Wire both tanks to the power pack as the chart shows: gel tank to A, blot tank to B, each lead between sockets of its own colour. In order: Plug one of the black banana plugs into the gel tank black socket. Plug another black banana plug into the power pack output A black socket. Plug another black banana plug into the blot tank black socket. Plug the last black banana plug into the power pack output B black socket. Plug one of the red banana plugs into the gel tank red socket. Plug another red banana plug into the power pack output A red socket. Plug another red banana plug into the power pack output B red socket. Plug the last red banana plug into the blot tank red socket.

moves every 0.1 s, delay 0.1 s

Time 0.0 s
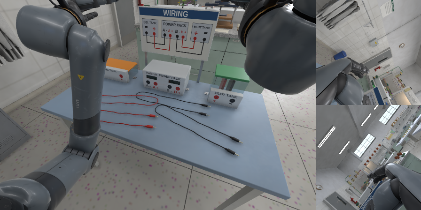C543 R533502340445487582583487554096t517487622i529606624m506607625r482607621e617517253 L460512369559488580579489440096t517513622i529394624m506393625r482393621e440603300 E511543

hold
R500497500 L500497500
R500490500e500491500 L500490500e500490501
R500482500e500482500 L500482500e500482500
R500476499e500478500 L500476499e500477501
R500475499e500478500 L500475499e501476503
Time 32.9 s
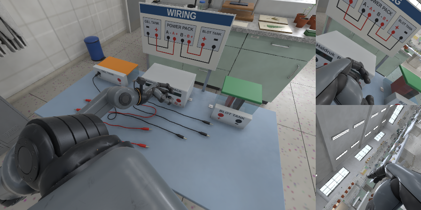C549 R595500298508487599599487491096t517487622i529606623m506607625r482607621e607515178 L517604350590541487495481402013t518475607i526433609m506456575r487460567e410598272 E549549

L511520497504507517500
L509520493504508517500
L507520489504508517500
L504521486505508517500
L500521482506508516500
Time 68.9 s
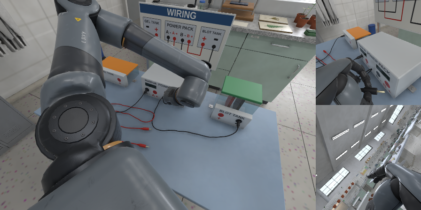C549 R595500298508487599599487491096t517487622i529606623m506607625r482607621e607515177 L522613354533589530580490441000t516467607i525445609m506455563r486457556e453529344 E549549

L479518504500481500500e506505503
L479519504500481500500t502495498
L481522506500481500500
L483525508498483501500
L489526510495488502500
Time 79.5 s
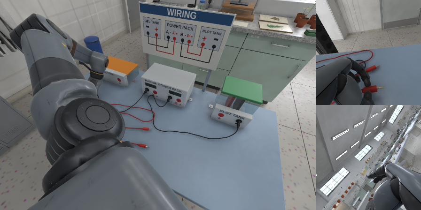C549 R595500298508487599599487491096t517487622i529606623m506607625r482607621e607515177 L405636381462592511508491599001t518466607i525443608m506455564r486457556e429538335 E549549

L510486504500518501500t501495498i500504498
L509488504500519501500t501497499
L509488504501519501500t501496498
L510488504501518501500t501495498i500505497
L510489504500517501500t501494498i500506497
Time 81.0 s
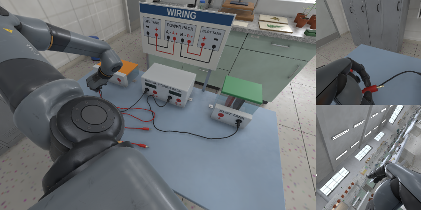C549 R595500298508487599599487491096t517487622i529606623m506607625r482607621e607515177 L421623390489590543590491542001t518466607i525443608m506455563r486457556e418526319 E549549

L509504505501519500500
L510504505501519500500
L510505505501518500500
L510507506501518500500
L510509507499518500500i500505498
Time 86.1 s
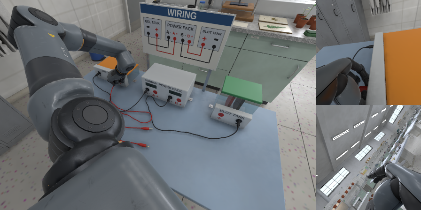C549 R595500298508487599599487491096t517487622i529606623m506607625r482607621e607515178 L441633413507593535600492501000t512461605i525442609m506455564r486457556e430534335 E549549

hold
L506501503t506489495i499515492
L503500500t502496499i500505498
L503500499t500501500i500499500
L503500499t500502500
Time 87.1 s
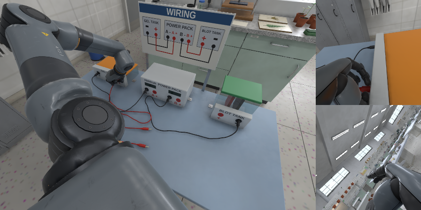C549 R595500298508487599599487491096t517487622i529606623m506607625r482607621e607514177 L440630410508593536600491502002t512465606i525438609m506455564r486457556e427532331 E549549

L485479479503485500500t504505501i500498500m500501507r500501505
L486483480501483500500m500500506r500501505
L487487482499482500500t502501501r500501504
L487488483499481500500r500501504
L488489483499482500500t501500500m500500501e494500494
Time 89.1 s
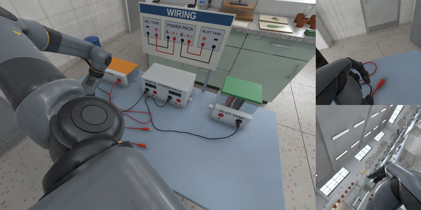C549 R595500298508487599599487491096t517487622i529606623m506607625r482607621e607515177 L410624371465592517526492596012t517474608i526433609m506456575r487460567e419527321 E549549

L487515484500483500500
L489513487500486500500
L491510490500489499500
L495505494
hold
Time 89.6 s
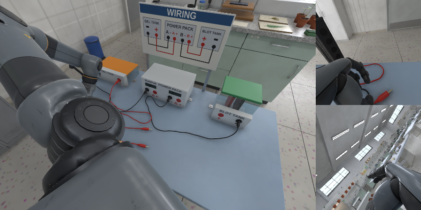C549 R595500298508487599599487491096t517487622i529606623m506607625r482607621e607515177 L403631362462592506497492600012t517474608i526433609m506456575r487460567e419529322 E549549

L501499500500500500500
hold
L500501500500499500500
L498504502500496500500
L496506503500491500500
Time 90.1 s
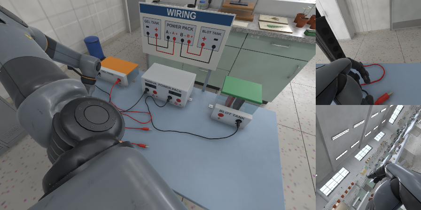C549 R595500298508487599599487491096t517487622i529606623m506607625r482607621e607515177 L403632362462592506495492600012t517474608i526433609m506456575r487460567e419529322 E549549

L494509504500487500500
L493511505500485501500
L493513505500484501500
L492516505500486500500
L493518503500491500500
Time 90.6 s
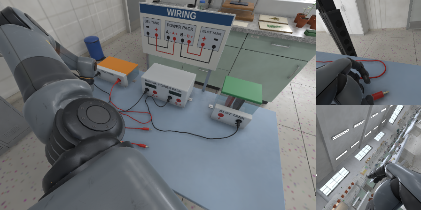C549 R595500298508487599599487491096t517487622i529606623m506607625r482607621e607515177 L400637364461592496471492596012t517474608i526433609m506456575r487460567e424534329 E549549

L495517501501496500500
L497510500501499500500
L498503499
hold
hold
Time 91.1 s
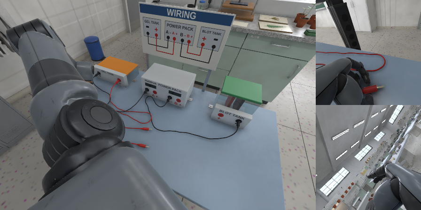C549 R595500298508487599599487491096t517487622i529606623m506607625r482607621e606515177 L398644365461592493463492592012t517474607i526434609m506456575r487460567e427540334 E549549

Lt500498500i500502500
Lt500496500i500504500
hold
Lt500496501i500504501
Li500504501
Li500504500
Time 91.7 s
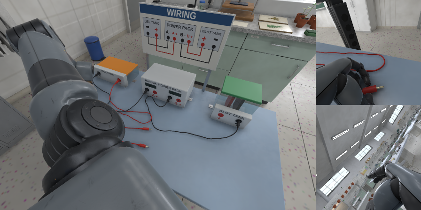C549 R595500298508487599599487491096t517487622i529606623m506607625r482607621e607515177 L398644365461592493463492593007t518470607i525438608m506456575r487460567e427539333 E549549

Lt499498500i499505500
Li499505500
Lt499497500i499505500
Lt500499500i500501499
Lt501495498i500504497m500500498r500500497
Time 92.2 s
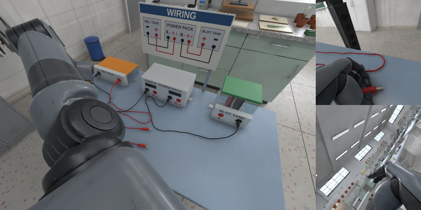C549 R595500298508487599599487491096t517487622i529606623m506607625r482607621e607515177 L397643365461592493463491592002t517468607i525444609m506456575r487460567e427539333 E549549

Lt501492496i499507494m500500497
L501499499t501491496r500500497
L504489499500502500500t501491497i499509496m500500497r500500497
L509478499500505500500t501493498i499507497m500500497r500500497
L517475499500511500500t501496499i500505498m500500497r500500497
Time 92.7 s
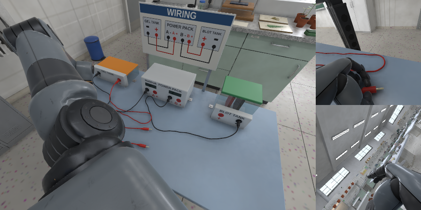C549 R595500298508487599599487491096t517487622i529606623m506607625r482607621e607515177 L398642364461592493464491593000t517467606i525444608m506456571r487460563e426538332 E549549

L524478499500516501500i500504498m500500497r500500497
L527482500499519501500i500505497m500500497
L527485500499519501500t502494498i500506497m500500497r500499497
L527486500500519501500t502493497i500507496m500500497
L528485500500519501500t502492497i499508496m500500497
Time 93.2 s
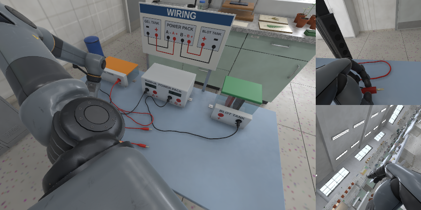C549 R595500298508487599599487491096t517487622i529606623m506607625r482607621e607515177 L410631365460592505493492599000t516467607i525445608m506456567r487459559e421530325 E549549

L527485499500518501500t502491496i499508495m500499498r500499499
L527487499500518501500
L527488499500519501500t502490496i499509495r500499499
L527489499500519501500t502491497i499508496r500499499
L527491500500518501500t502492498i499507497
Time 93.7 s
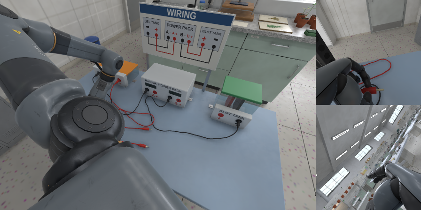C549 R595500298508487599599487491096t517487622i529606623m506607625r482607621e607515177 L425623365463591520529491595000t516467607i525445608m506455564r487458557e419527321 E549549

L527492500500518501500t503492497i500508496
L528493500500519500500t503493497i500507496
L527495499500519500500t503494497
L526497499501519501500t502495498i499505497
L526498500501518501500t502496498m500500499
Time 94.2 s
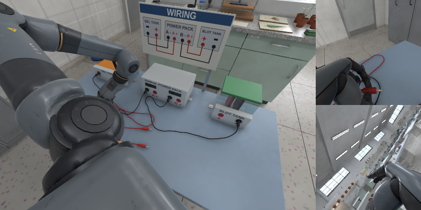C549 R595500298508487599599487491096t517487622i529606623m506607625r482607621e607515177 L440619365472590532560491579000t516467607i525445609m506455564r486457556e420526322 E549549

L528499500501518500500t502495498i500504498
L527501500500519500500i500505498
L527503500501519500500
L527504500501519500500m500500501
L527505500501519500500
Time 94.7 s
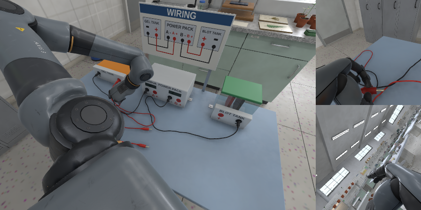C549 R595500298508487599599487491096t517487622i529606623m506607625r482607621e607515177 L456619366484590541584490553001t516467607i525445609m506455563r486457556e423528326 E549549

L526506500501519500500
L527507500501519500500
L527507500501519500500
L527507501501519500500
L527508501500519500500
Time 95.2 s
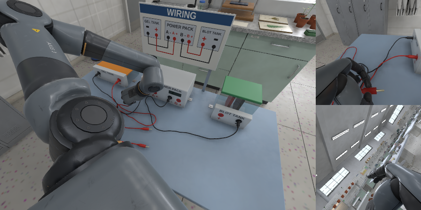C549 R595500298508487599599487491096t517487622i529606623m506607625r482607621e607515177 L471623366500589546598490519001t516467607i525445609m506455564r486457556e428531331 E549549

L527511503499518500500
L526515504498517500500
L521518507496513501500
L514519509494507502500t502494498i499505497
L507512506t503493497i500506496
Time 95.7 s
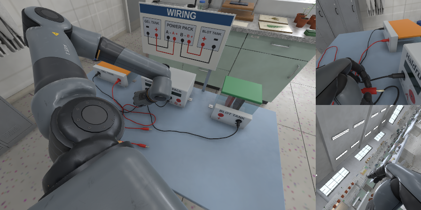C549 R595500298508487599599487491096t517487622i529606623m506607625r482607621e607515177 L485630369513590541599491488001t516467607i525445609m506455564r486457556e435535338 E549549

L502504502499501500500t502494498
Lt502495498i499504497m500500499
hold
hold
hold
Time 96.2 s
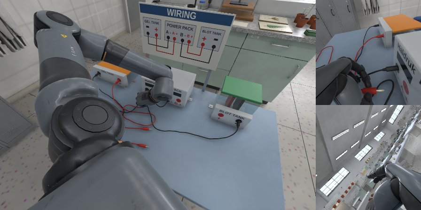C549 R595500298508487599599487491096t517487622i529606623m506607625r482607621e607515177 L487633370513592537599492486001t516467608i525445609m506455563r486457556e437537340 E549549

L504500508498498501500
L507500514497495501500
L508500515497495501500
L506500512498497501500
L503499507499499500500
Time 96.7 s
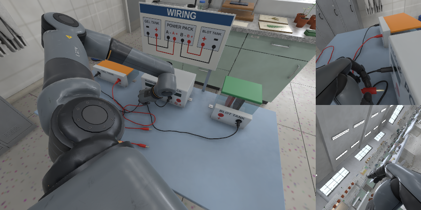C549 R595500298508487599599487491096t517487622i529606623m506607625r482607621e607515177 L489633375510593535599492491001t516467608i525445609m506455563r486457556e440539341 E549549

L501499502
hold
hold
L501500503500499500500e506499502
L503501505501498500500
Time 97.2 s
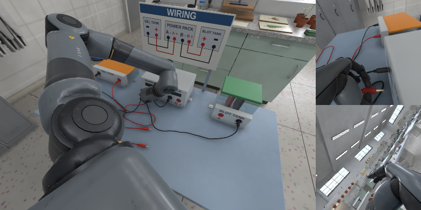C549 R595500298508487599599487491096t517487622i529606623m506607625r482607621e607515177 L490633376510594534599492492001t516467608i525445609m506455563r486457556e441539342 E549549

L504500506
L502500506
L502500505
L502500504
L502500503
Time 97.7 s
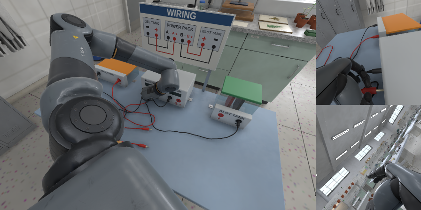C549 R595500298508487599599487491096t517487622i529606623m506607625r482607621e607515177 L491634379509593535600492494001t516467608i525445609m506455563r486457556e443539343 E549549

L501500502
L501500502t502494498i500505498m500500501
L501500502i499506497
Lt502492497i499507496
Lt503492497i500508496
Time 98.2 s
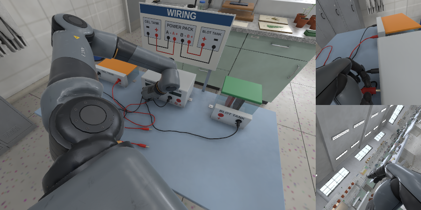C549 R595500298508487599599487491096t517487622i529606623m506607625r482607621e607515178 L492634380509593535600493494000t516467607i525445609m506455563r486457556e444540344 E549549

L500500500t503490496i499510495
L497500494
L493500487t503491496i499509495
L491500482t503494498i500506497m500500499
L491499481t503495498
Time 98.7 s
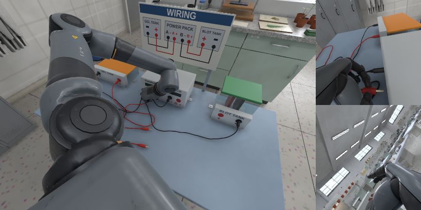C549 R595500298508487599599487491096t517487622i529606623m506607625r482607621e607515177 L490634377509593535600492494000t515466608i525445609m506455564r486457556e442539342 E549549

L494499488
hold
L500501500t502494498m500500501
hold
hold
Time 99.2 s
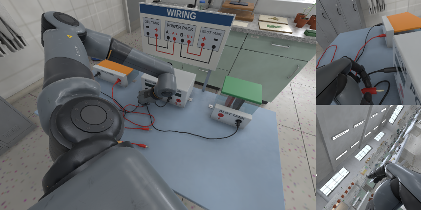C549 R595500298508487599599487491096t517487622i529606623m506607625r482607621e607515177 L488633372509593535600492494000t516467608i525445609m506455563r486457556e440538341 E549549

L501499502502501500500
L503499506504503499500
L506500510505503499500
L507500513504502499500
L506500513
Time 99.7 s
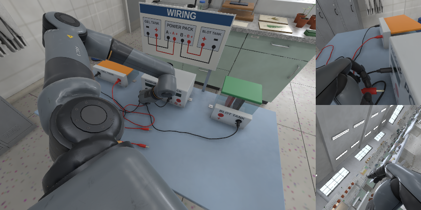C549 R595500298508487599599487491096t517487622i529606623m506607625r482607621e607515177 L489633375511591539599492490000t516467608i525445609m506455564r486457556e441539342 E549549

L505500510
L504500506
L503499504
L502499504
L501500503
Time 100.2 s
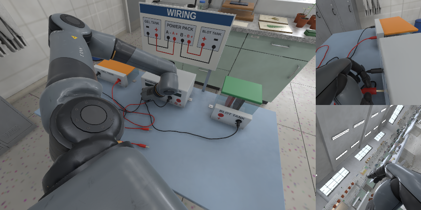C549 R595500298508487599599487491096t517487622i529606623m506607625r482607621e607515177 L492634380512591540599492490000t516467608i525445609m506455564r486457556e442540343 E549549

L501500502
hold
hold
L503500503502499499500
L505500506504498498500t502492497i499508496r500500501
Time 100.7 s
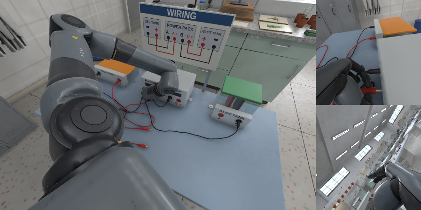C549 R595500298508487599599487491096t517487622i529606623m506607625r482607621e607515177 L492633381512591540599492490000t516467608i525445609m506455564r486457556e443540343 E549549

L507499507506498497500t503489495i499510494
L508499508506497497500t504487494i499512493
L507500507505497498500t504485493i499514491
L508499508504497498500t505484492i499516490r500500499
L508499509t506483491i499518488
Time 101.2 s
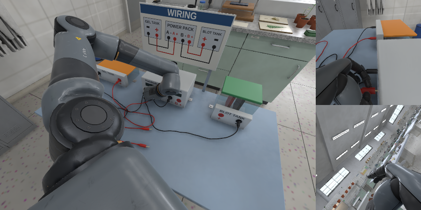C549 R595500298508487599599487491096t517487622i529606623m506607625r482607621e607515178 L494633383513587548599489494000t514465607i525445610m506455564r486457557e445541344 E549549

R502501501 L509500509501499499500t507483491i499519487
L509500509501499500500t507483491
L509499508
R503501502 L509500508501500499500
L508500508
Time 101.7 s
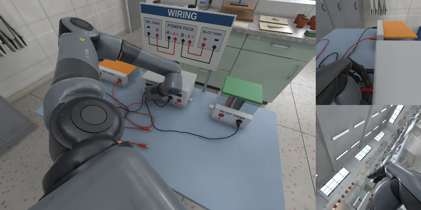C549 R595500298508487599599487491096t517487622i529606623m506607625r482607621e607515178 L496633385511586550599488497000t512463607i525444610m506455564r486457557e447542346 E549549

hold
hold
L504500503
L501500500t507490495i499513491m500500502r500501502
L500500499t504501498i500500496m500501507r500503506
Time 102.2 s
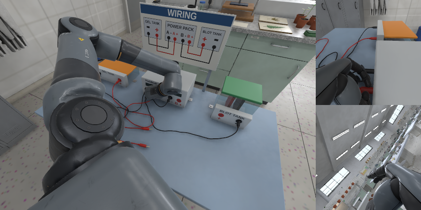C549 R595500298508487599599487491096t517487622i529606623m506607625r482607621e607515177 L495633385512585551599487497000t512463607i525444610m506455564r486457556e446542345 E549549

R501501501 L500500498t504510502i501491499m500500508r500501507
L500498498t502511502i501489499r500501509
L498496496t503511502i501490500m500500505r500500508
R499499500 L495490494502499500500i500495500r500501506
L493482490505499499500t502502499i500499500
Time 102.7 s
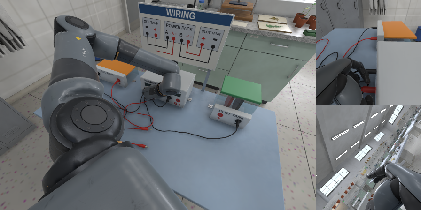C549 R595500298508487599599487491096t517487622i529606623m506607625r482607621e607515177 L494632383513585551599487497014t516474608i526432609m506456573r487460568e444541344 E549549

R499500500 L491473484510500498500t500499499i500501500m500500501r500500499
L490469480513500498500r500500498
R500500499 L492473482512499499500i500501500
L494481487509499499500r500500499
R501500500 L498490493505500499500
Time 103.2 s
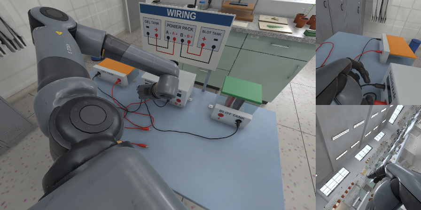C549 R594500298508487599599487491096t517487622i529606623m506607625r482607621e607515178 L490617375514574566599485495013t517474607i526433609m506456575r487460567e437535339 E549549

R501500500 L500497498502500500500
hold
hold
hold
B500500505
B500500513
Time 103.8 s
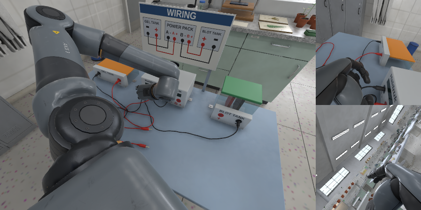C549 R595500298508487599599487491096t517487622i529606623m506607625r482607621e607515178 L489616374515571568599485494013t517474607i526433609m506456575r487460567e435534338 E549549

B500500523
R499500501 L499500501 B500500533
L498500501 B500500542
R499500501 B500500549
B500500556
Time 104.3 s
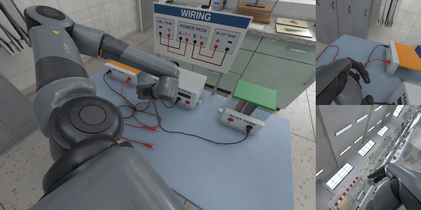C549 R595500298508487599599487491096t517487622i529606623m506607625r482607621e607515177 L489616374515571568599485494013t517474607i526433609m506456575r487460567e435534338 E549549

B500500562
R499500500 B500500568
L499500500 B500500573
R499499501 B500500577
B500500581
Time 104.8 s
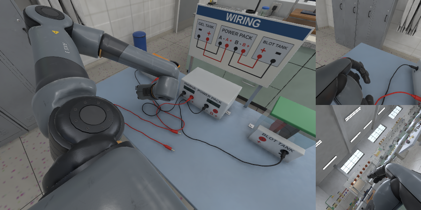C549 R595500298508487599599487491096t517487622i529606623m506607625r482607621e607515178 L489616374515571568599485494013t517474607i526433609m506456575r487460567e435534338 E549549

L499500499 B500500582
B500500583
R499500499 B500500581
B501500580
B501500578
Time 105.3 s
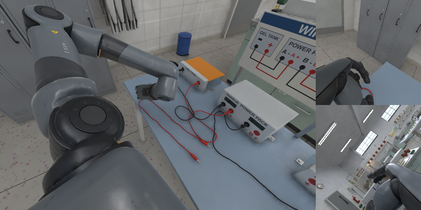C549 R594500299508487599599487491096t517487622i529606623m506607625r482607621e607515178 L489616374515571568599485494013t517474607i526433609m506456575r487460567e435534338 E549549

B500500574
B500500569
B500500563
L501499500 B500500557
R501500499 B500500548
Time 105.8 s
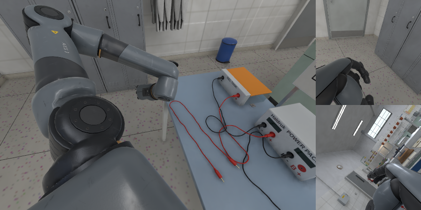C549 R594500299508487599599487491096t517487622i529606623m506607625r482607621e607515178 L489616374515571568599485494013t517474607i526433609m506456575r487460567e435534338 E549549

B500500540
L501500499 B500500532
L501500499 B500500524
R501500499 B500500514
R501500498 L501500500
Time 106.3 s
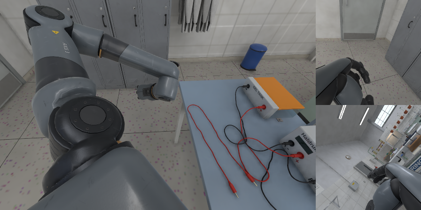C549 R594500299508487599599487491096t517487622i529606623m506607625r482607621e607515178 L489616374515571568599485494013t517474607i526433609m506456575r487460567e436534338 E549549

hold
R501500499
hold
hold
hold
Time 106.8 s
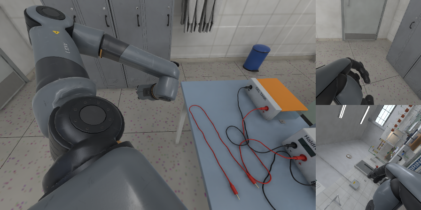C549 R595500298508487599599487491096t517487622i529606623m506607625r482607621e607515177 L489616374515571568599485494013t517474607i526433609m506456575r487460567e436534338 E549549

E491500
E469500
E437500
E404500
E378500
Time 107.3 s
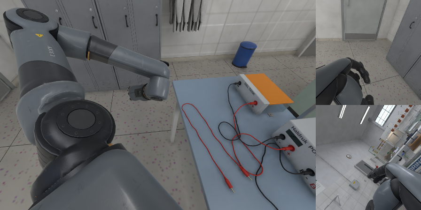C549 R587500308497487599599487502096t517487622i529606623m506607625r482607621e612515189 L474616372507571570599485505013t517474607i526433609m506456575r487460567e424534330 E543549

E363500
E361500
E372500
E395500
E429500
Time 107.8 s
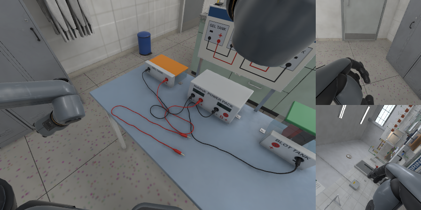C549 R517500345434487574575487565096t517487622i529606623m506607625r482607621e612515270 L389616321461571558572485568013t517474607i526433609m506456575r487460567e378534257 E502549

hold
hold
hold
hold
hold
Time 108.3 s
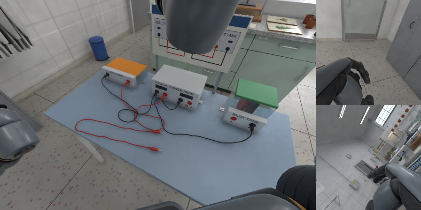C549 R488500345418487555557487581096t517487622i529606623m506607625r482607621e599515296 L370616290448571546553485583013t517474607i526433609m506456575r487460567e375534226 E488549

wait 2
Rm500499500
Rm500485500r501492501
Rm500453486r503463497
Ri500499500m500444466r505437472
Rm500456454r504445451
Rm500480463r502470454
